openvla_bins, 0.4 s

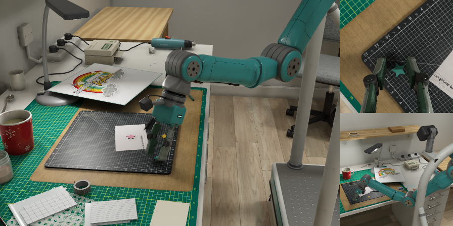R -34 101 1071, -29 95 12, -74 -30 61, 33. Camera 1344, 0 -90 -45

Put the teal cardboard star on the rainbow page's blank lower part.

127 128 129 128 128 128 87
